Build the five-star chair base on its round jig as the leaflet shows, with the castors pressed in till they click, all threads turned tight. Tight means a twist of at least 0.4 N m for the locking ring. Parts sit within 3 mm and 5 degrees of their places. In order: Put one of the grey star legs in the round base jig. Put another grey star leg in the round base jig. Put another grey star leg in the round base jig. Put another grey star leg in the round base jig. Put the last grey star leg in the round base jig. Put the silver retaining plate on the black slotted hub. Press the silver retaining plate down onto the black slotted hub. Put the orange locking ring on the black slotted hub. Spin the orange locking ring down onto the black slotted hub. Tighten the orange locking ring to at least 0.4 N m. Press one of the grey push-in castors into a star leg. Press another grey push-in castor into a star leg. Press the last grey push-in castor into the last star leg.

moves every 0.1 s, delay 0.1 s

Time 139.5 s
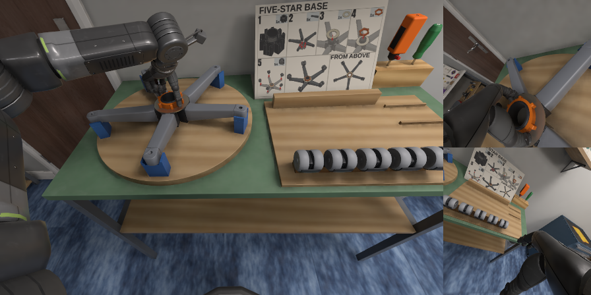C548 R609543256500600500537500593096t515488623i521606624m504606625r487607622l472604602e630546182 L458583384500600500569500428078t515497624i523398626m506410625r490460566l479461560e411529318 E522539

L499499500500520500500t501468497i500515503m500517498r500500497l501500497
L498499500500523500500t502458492i499520503m500522496
L498499500500523500500t501460492r500500497
L498499501501522500500t501459491m500524495r500500497l501500498
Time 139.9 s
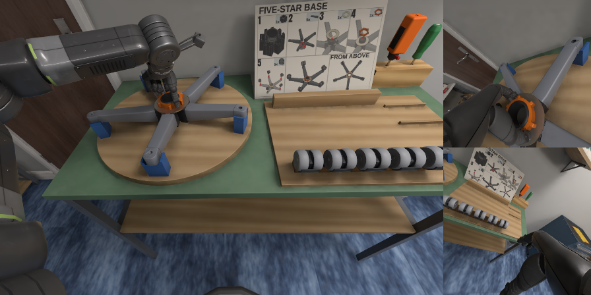C548 R609543256500600500537500593096t515488623i521606624m504606625r487607622l472604602e630546182 L458583384500600500552500415069t516493625i523409628m506410625r490460563l479461557e406530316 E522539

L498499501501523500500m500525495l500500498
L498499501501523500500r500500497l500500498
L498499501500523500500r500500497l500500498e485504489
L498499502500523500500
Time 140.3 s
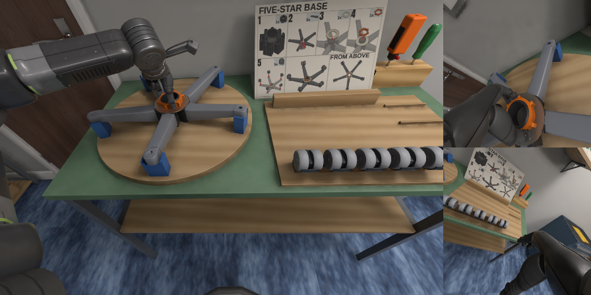C548 R609543256500600500537500593096t515488623i521606624m504606625r487607622l472604602e630546182 L458583384500600500521500402068t517493625i522409628m506410625r490460560l479461555e399534311 E522539

L499498502501523500500t499459491i500509501r500499498l500499498
L499499502501523500500
L499499502501523499500
L499498502500523499500r499499499l500499499
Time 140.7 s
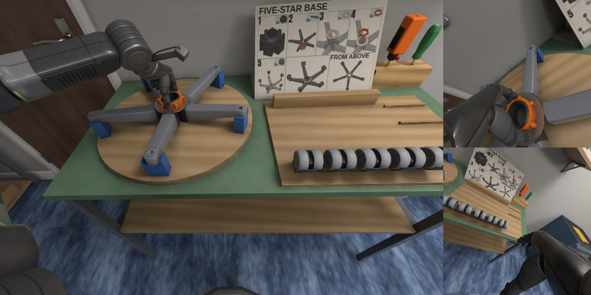C548 R609543256500600500537500593096t515488623i521606624m504606625r487607622l472604602e630546182 L458583384500600500491500400068t517493625i523409628m506410625r490459558l479460552e394536308 E522539

L499498502500523500500
L499498502501523500500
L499498502501522500500t499459491i500509501r500499499l500499499
L499498502501522499500e498502497
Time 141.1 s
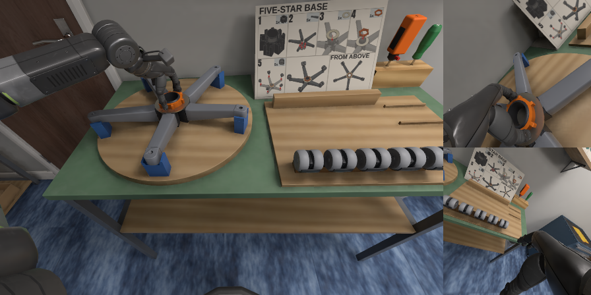C548 R609543256500600500537500593096t515488623i521606624m504606625r487607622l472604602e631546182 L458583384500600500462500408068t517493625i523409628m506410625r490459557l478459552e392539306 E522539

L499498502501523500500
L499498502501523500500
L500498502500523500500
L500498502500523499500
